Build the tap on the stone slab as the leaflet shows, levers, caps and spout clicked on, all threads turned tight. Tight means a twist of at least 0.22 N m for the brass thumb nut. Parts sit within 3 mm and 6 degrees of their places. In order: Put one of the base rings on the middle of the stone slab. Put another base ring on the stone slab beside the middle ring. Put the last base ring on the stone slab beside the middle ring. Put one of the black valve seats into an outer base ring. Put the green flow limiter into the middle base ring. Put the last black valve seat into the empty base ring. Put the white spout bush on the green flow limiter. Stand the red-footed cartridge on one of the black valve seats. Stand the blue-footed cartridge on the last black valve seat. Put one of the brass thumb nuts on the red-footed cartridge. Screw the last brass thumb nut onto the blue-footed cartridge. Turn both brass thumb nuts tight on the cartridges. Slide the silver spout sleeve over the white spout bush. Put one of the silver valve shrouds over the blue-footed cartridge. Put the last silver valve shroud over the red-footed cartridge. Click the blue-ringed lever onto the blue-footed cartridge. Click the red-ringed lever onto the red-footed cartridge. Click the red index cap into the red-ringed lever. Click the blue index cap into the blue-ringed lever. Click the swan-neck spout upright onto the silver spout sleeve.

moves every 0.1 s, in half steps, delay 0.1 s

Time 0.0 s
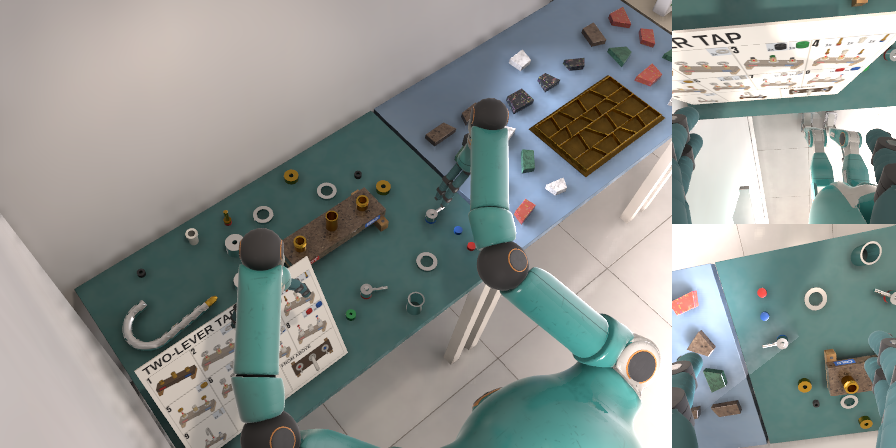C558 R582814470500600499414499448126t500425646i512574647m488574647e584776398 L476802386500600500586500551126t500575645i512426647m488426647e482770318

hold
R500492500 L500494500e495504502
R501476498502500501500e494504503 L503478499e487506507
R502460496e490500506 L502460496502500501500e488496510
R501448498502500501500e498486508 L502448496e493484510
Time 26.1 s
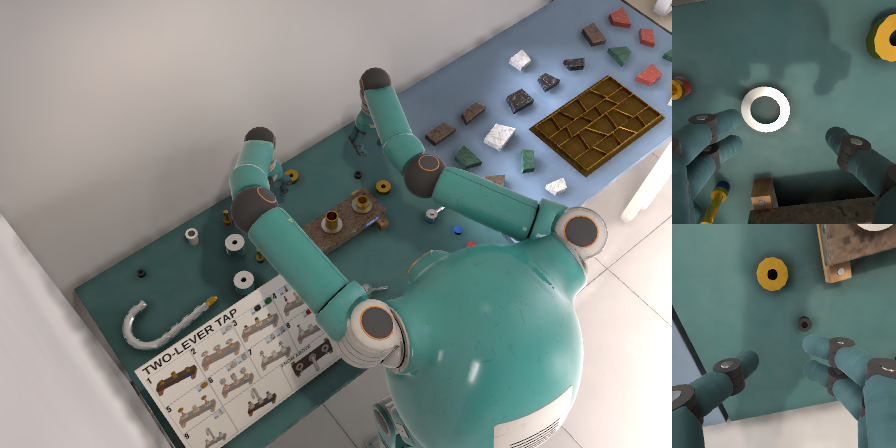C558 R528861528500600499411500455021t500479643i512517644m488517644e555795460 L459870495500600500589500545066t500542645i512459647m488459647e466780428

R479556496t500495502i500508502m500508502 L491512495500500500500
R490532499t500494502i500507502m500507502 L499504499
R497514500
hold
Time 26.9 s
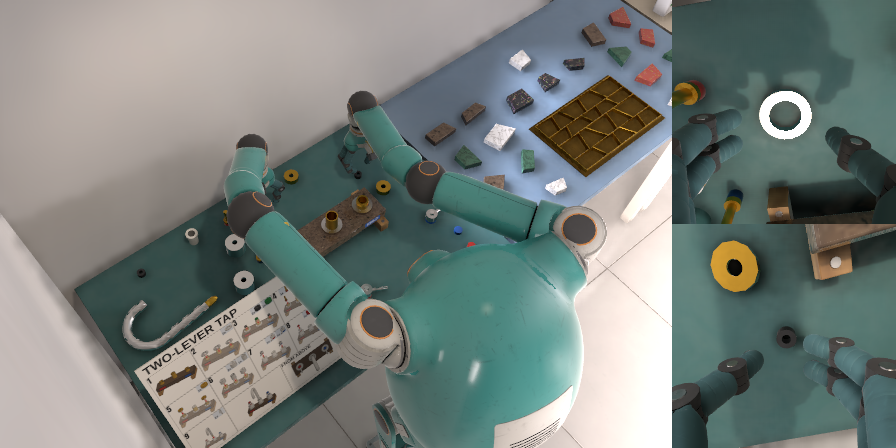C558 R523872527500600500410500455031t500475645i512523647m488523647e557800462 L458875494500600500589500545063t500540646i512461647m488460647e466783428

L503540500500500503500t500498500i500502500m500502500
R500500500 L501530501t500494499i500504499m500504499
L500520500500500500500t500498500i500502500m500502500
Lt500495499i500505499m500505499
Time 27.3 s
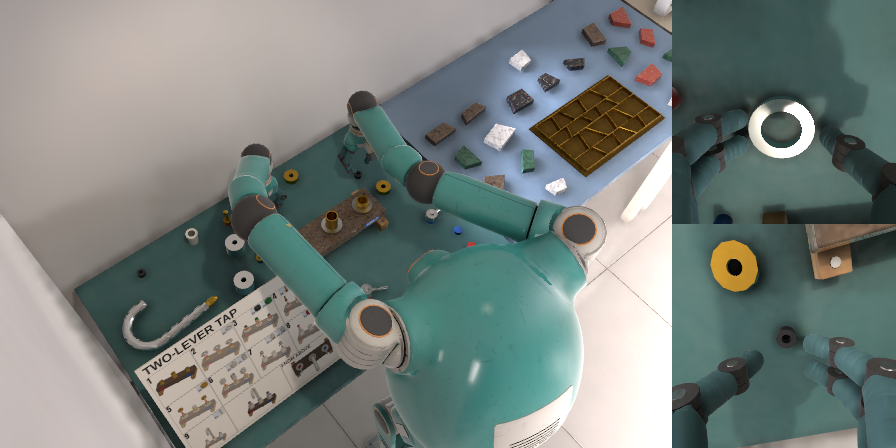C558 R523872527500600500410500455031t500475645i512523647m488523647e557800462 L458882494499600500589501545053t500535645i512465646m488465646e467787430

Lt500502500i500500501m500500501
hold
Lt500503501i500498501
Lt500496500i500504500m500504500
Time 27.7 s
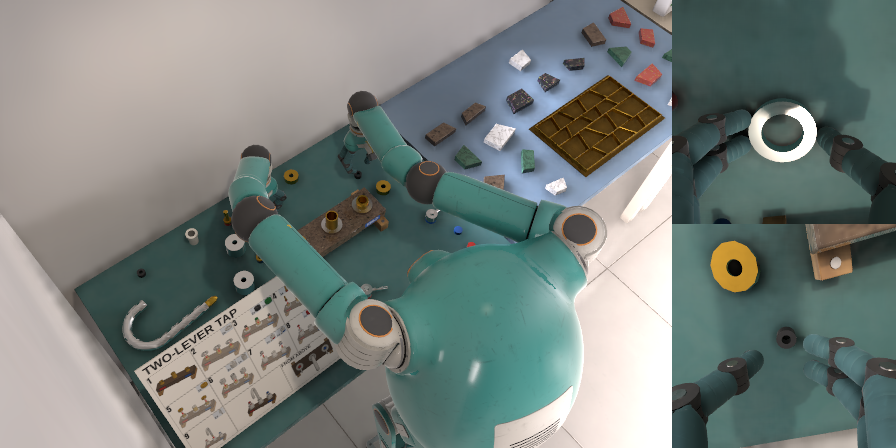C558 R523872527500600500410500455031t500475645i512523647m488523647e557800462 L458882494499600500589501545053t500536645i512466647m488466647e467787430

L500506500499500501500i500505500m500505500
Lt500495500
Lt500500501i500501500m500505500
Lt500498500i500502500m500502500
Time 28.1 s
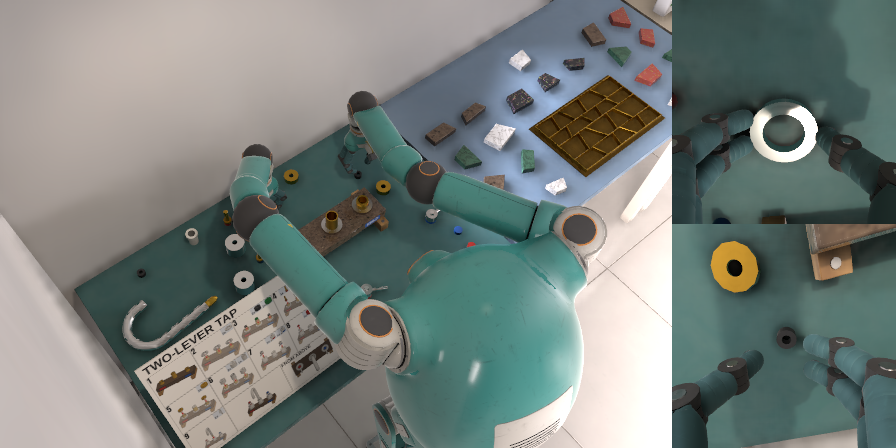C558 R524872527500600500410500455031t500475645i512523647m488523647e557800462 L458882494498600499589502545048t500534645i512469647m488468647e467787430

Lt500493499i500505499m500504499
L499506499499500501500t500489498i500508499m500507499
hold
L500504497t500489498m500508499
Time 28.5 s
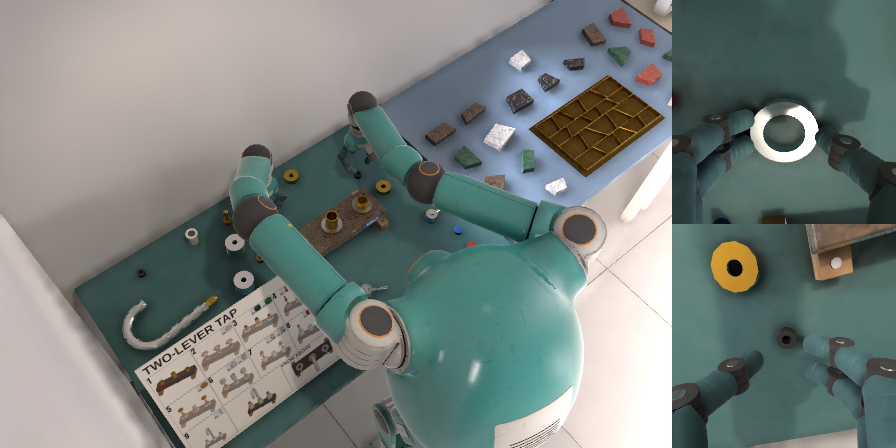C558 R524872527500600500410500455031t500475645i512523647m488523647e557800462 L459882494498600499589502545046t500533645i512470647m488469647e467787430

L501488493i500508498
L507468487
L521440475
L536428457
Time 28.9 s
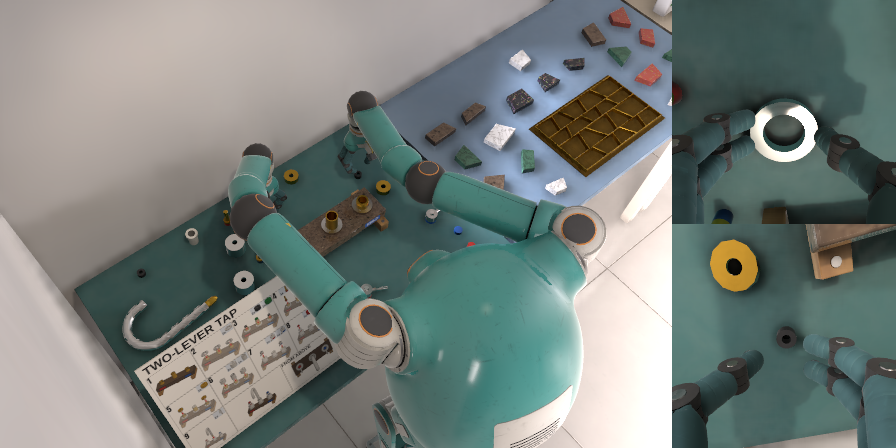C558 R523872527500600500410500455031t500475645i512523647m488523647e557800462 L460878492498600499589502545046t500533645i512470647m488469647e465780427

L548426441e486408456
L558434431e492410454
L563446422e486434448
L565456423e482454447
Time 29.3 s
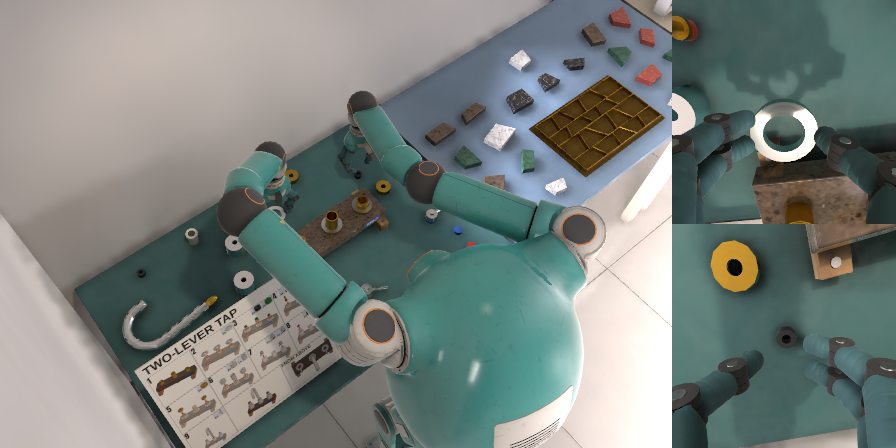C558 R523872527500600500410500455031t500475645i512523647m488523647e557800462 L471862479498600500589502545046t500533645i512470647m488469647e462761416

L555470434
L544488448
R499498501 L527500468
L517510483
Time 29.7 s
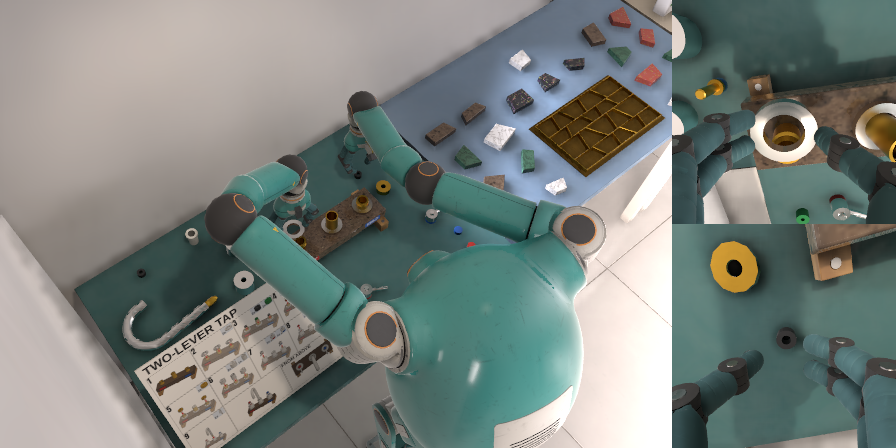C558 R523871527500600500410500455031t500475645i512523647m488523647e556800461 L483857466498600500589502545046t500533645i512470647m488469647e460756410

L507508493
hold
hold
L503504491
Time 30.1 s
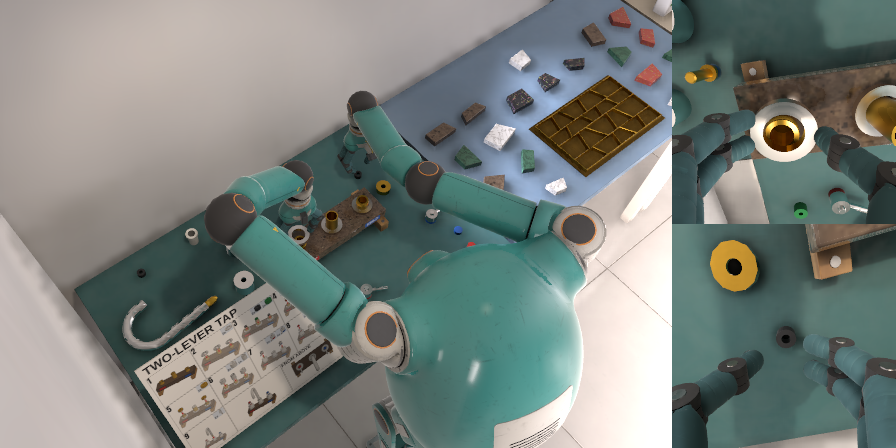C558 R523872527500600500410500455031t500475645i512523647m488523647e556800461 L484858464498600499589502545046t500533645i512470647m488469647e460756410

L507506484e491508492
L505504486e488510489
L503502491e491512495
L501510496
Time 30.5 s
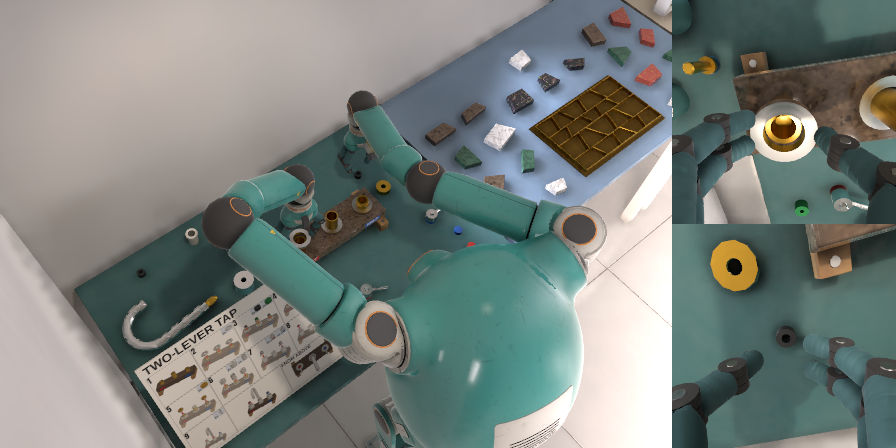C558 R523871527500600500410500455031t500475645i512523647m488523647e557800462 L485859462498600499589502545046t500533645i512470647m488469647e458758408

L500516500
L500522503
L500532500
L501532499
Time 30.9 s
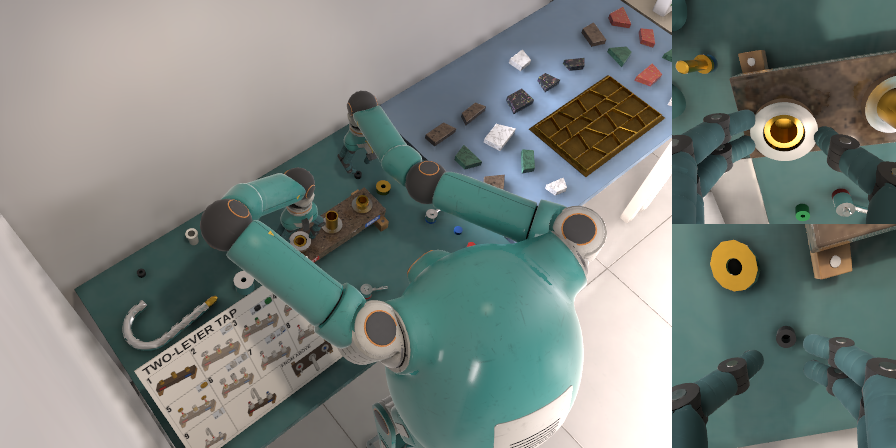C558 R523872527500600500410500455031t500475645i512523647m488523647e557800462 L485863462498600499589502545046t500533645i512470647m488469647e458761410

L500524500
L500514500
hold
hold
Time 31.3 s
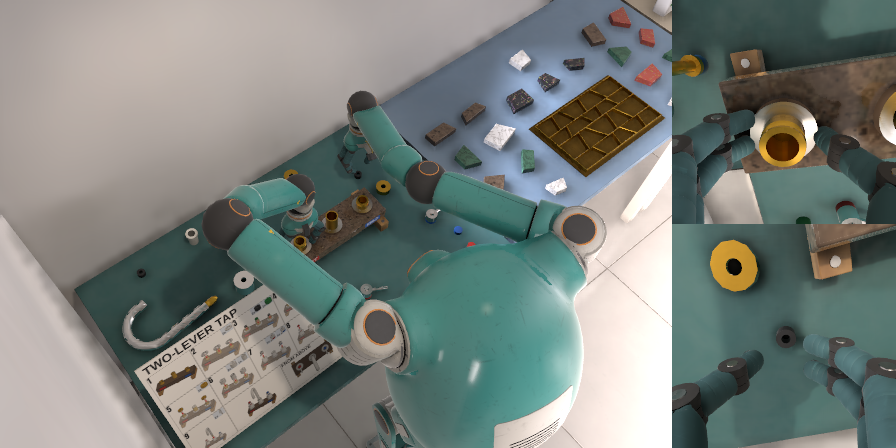C558 R523871527500600500410500455031t500475645i512523647m488523647e557800462 L485867462498600499589502545046t500532645i512470647m488469647e458762411

hold
L500500500
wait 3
R500518500t500502500i500497500m500497500 Lt500491498i500507499m500507498
R501536501t500504500i500495500m500495500 L500502500500498500500t500496500i500503500m500503500
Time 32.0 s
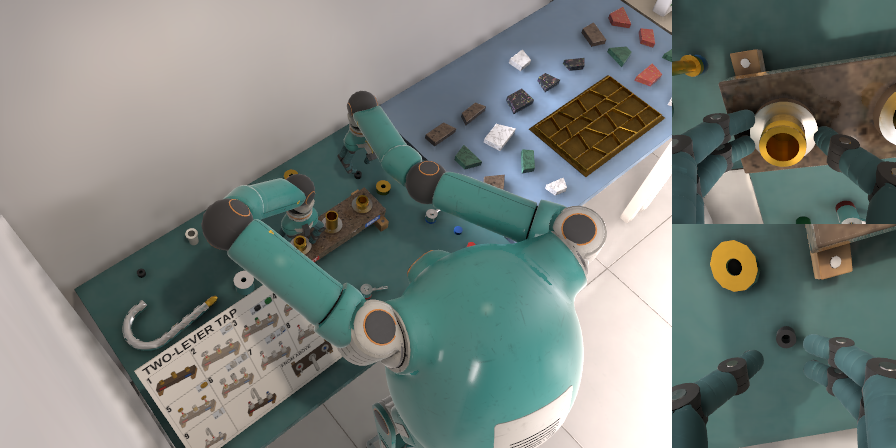C558 R523872527500600500410500455031t500475645i512523647m488523647e557801462 L485867462498600499589502545046t500532645i512470647m488469647e458762411

R501544501499500501500t500504500i500495500m500495500 Lt500501500i500499500m500499500
R500540503t500504500i500495500m500495500 Lt500502500i500498500m500498500
R499530501t500504500i500495500m500495500 L500498500t500503500i500497500m500497500
R500518500t500504500i500495500m500495500 L499494501t500504500i500496500m500496500
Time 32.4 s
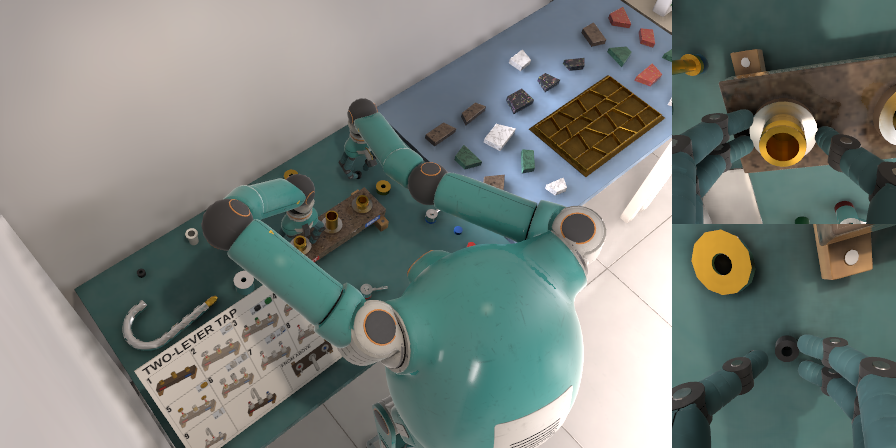C558 R523881527500600500410500456020t500480645i512517647m488517647e559805464 L485867462498600499589502546049t500534645i512468647m488467647e458762411

Rt500504500i500495500m500495500 L486482509t500508500i500493500m500493500
Rt500504500i500495500m500495500 L469470518t500505500
Rt500499500i500499500m500499500 L441464527t500503500
Rt500503499i500497499m500497499 L413464531
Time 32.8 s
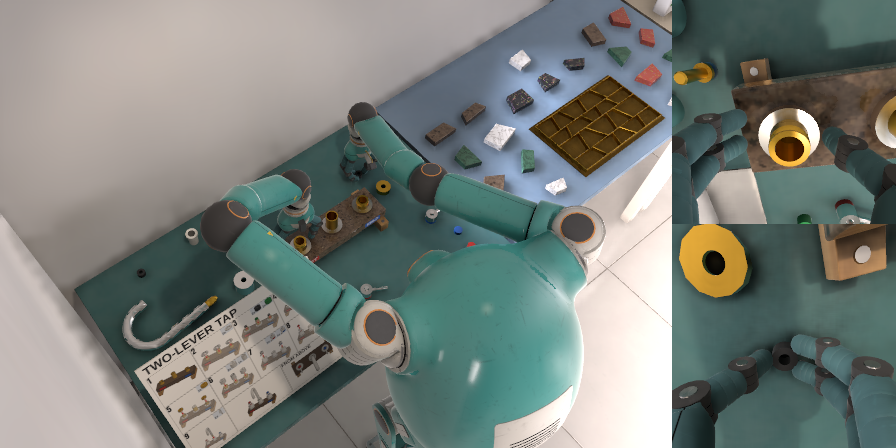C558 R523882527500600500410500455013t500483646i512513647m488513647e559806464 L480862464498600499589502546062t500540645i512461647m488461647e457761408

Rt500508497i500495497m500495497 L393470514501502499500
Rt500511496i500493497m500493497 L385474490501502499500e473506450
L394486460e473504441
R500496500m500492497 L411496443501500499500e473506433
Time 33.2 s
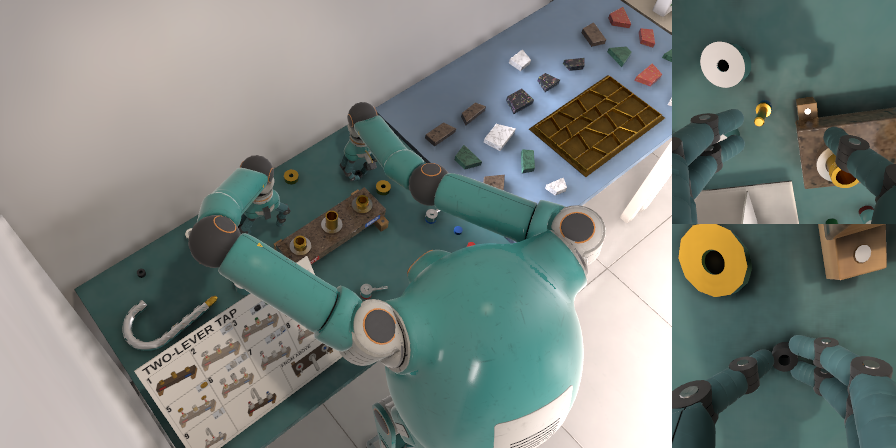C558 R523882527500600500410499455011t500484645i512512646m488513646e559806464 L457856465499600500589501545063t500540645i512461647m488460647e451763397

R497480497 L438510446e479510447
R491454497 L464516460500500500500
R484432490 L487516479
R478406488
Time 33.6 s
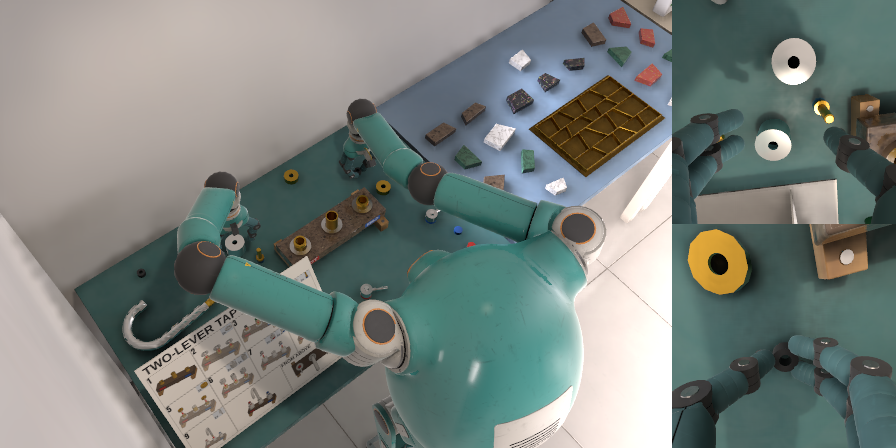C558 R522876527500600500410499456011t500484645i512512646m488513646e557801462 L445858454500600500589500545063t500540645i512461647m488460647e448765389

R471390484 L499500501
R468386481
R468390481 L500500500
R470398482
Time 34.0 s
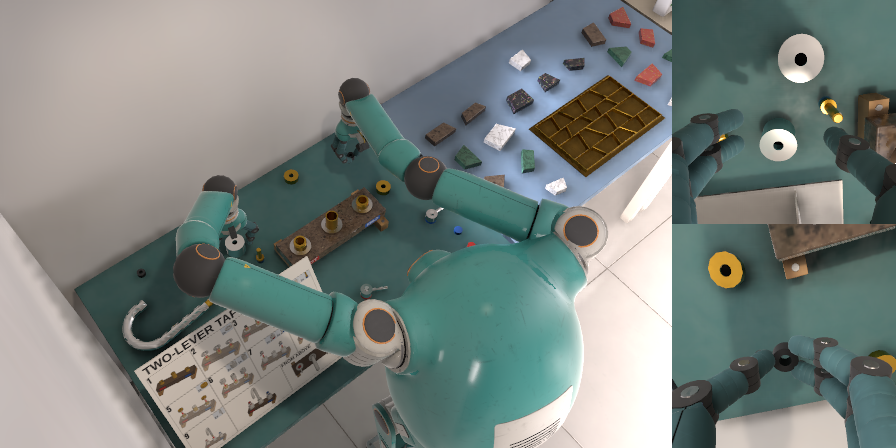C558 R516851523500600500411500455011t500484645i512512646m488513646e555789460 L445859454500600500589500545063t500540645i512461647m488460647e448765389

R477420486
R484446490
R491474495
hold
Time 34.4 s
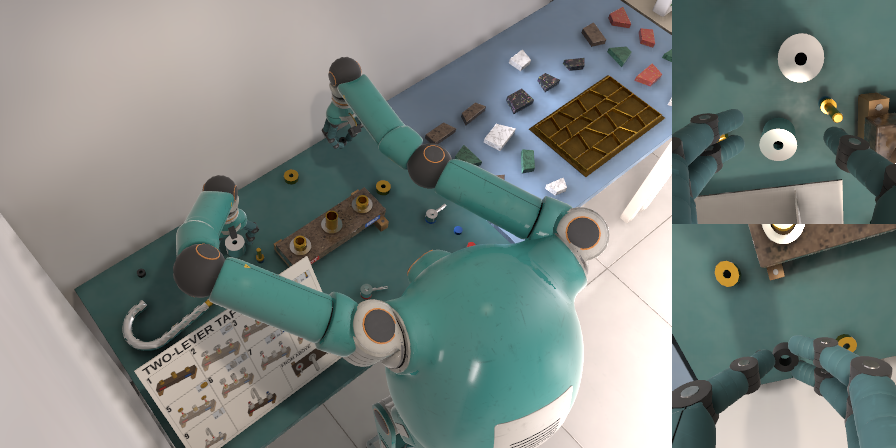C558 R511836520500600500411500455011t500484645i512512646m488513646e556783461 L445859454500600500589500545063t500540645i512461647m488460647e448765389

hold
hold
hold
B496500500
B484500501
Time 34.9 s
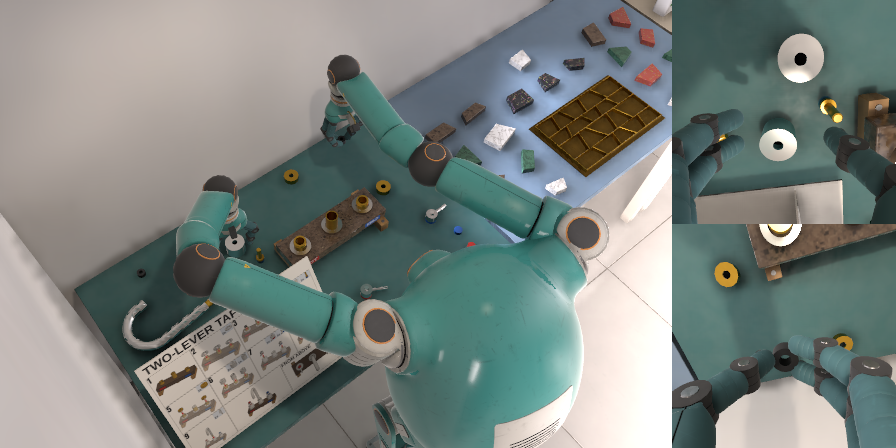C558 R511836520500600500411500455011t500484645i512512646m488513646e557783461 L445859454500600500589500545063t500540645i512461647m488460647e448765388

B471500502
B466500502
B472500501
B486500501
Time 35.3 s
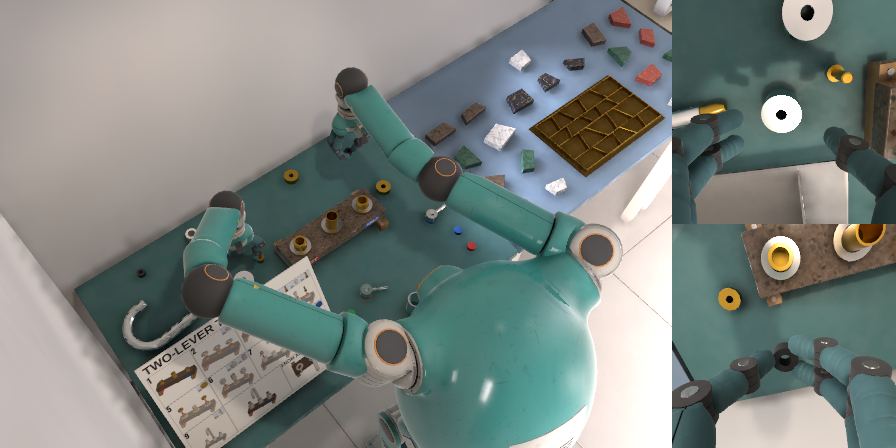C558 R517835507499600500411500455011t500484645i512512646m488513646e562783449 L451858440500600501589500545063t500540645i512461647m488460647e453765376

hold
hold
hold
hold
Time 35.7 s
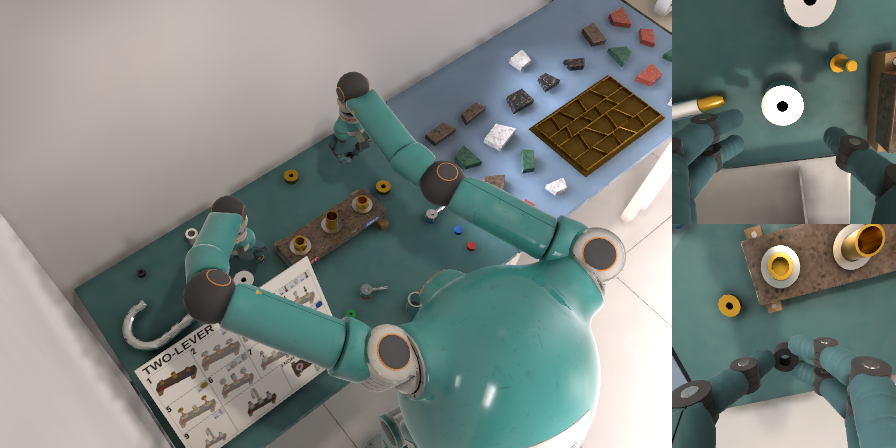C558 R516836508500600499411500455011t500484645i512512646m488513646e562783449 L450859441500600500589500545063t500540645i512461647m488460647e454765376

hold
hold
hold
hold
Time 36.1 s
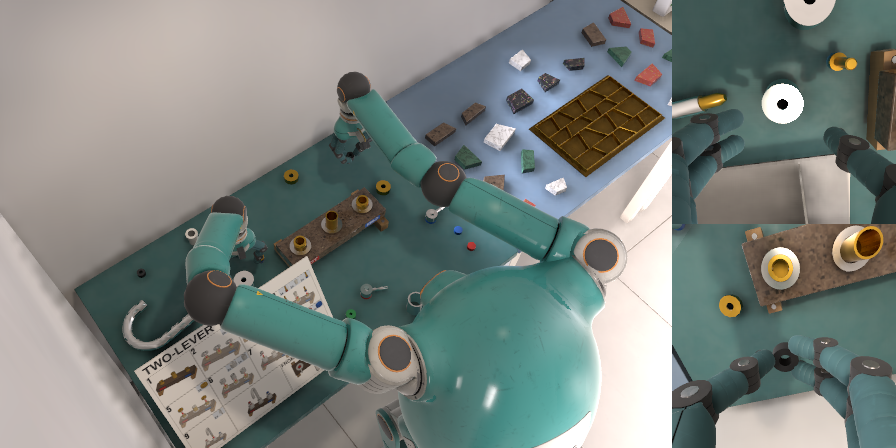C558 R516836508500600500411500455011t500484645i512512646m488513646e562783449 L450859441500600500589500545063t500540645i512461647m488460647e454765376

hold
R500510500
R500520500
R500516500
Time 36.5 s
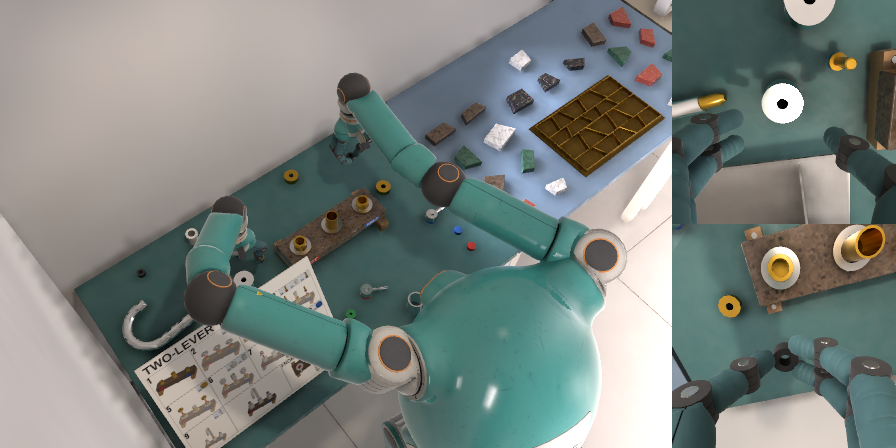C558 R516838508500600500411500455011t500484645i512512646m488513646e562784448 L450858441500600500589500545063t500540645i512461647m488460647e454765376

hold
hold
hold
hold
B499505500
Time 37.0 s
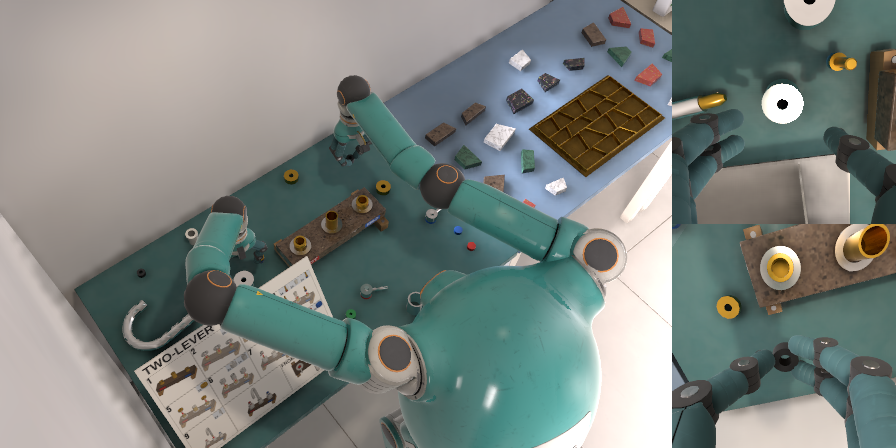C558 R516838508500600500411500455011t500484645i512512646m488513646e562784448 L450858441500600500589500545063t500540645i512461647m488460647e454765376

B497514499
B496520498
B495522498
B496519499
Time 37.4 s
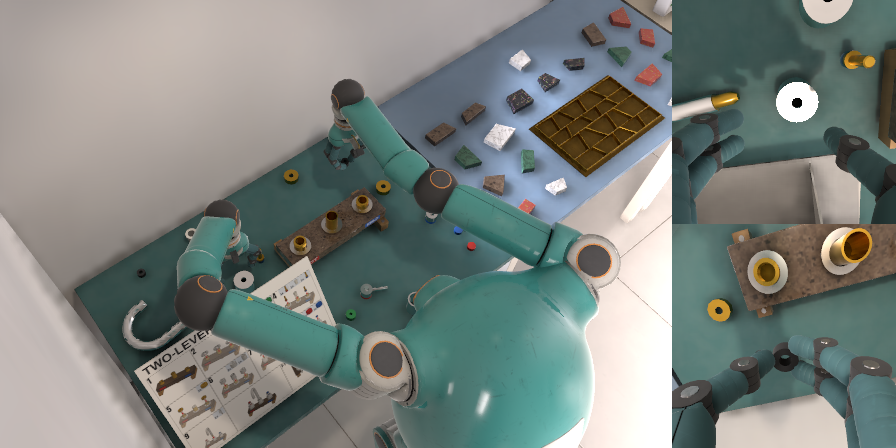C558 R511838503500600500411500455011t500484645i512512646m488513646e556784444 L444859436500600500589500545063t500540645i512461647m488460647e448765371

B498511500
hold
hold
hold
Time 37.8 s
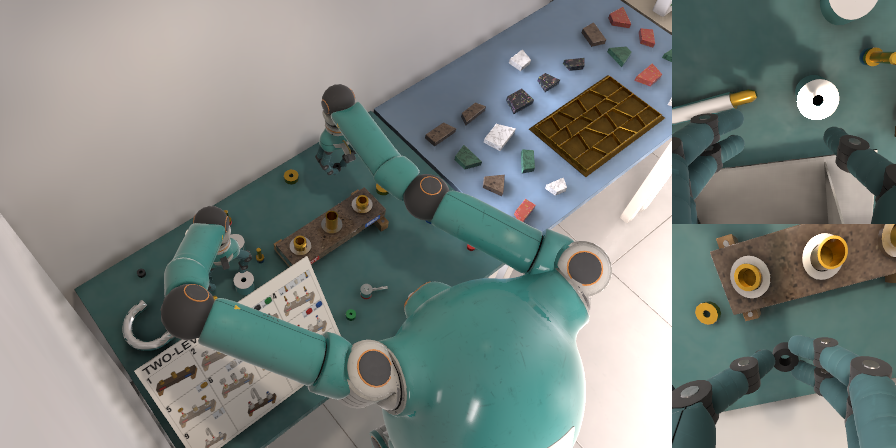C558 R509839501500600500411500455011t500484645i512512646m488513646e554784442 L442858435500600500589500545063t500540645i512461647m488460647e445765370

hold
hold
hold
Ri500495499
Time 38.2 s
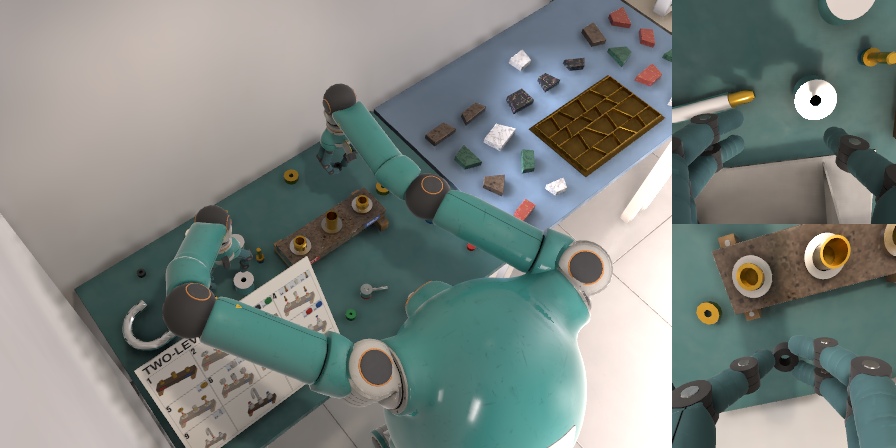C558 R509838501500600500411500455011t500484645i512512646m488513646e554784442 L442859435500600500589500545063t500540645i512461647m488460647e445765370

hold
hold
R494490497
R489480495
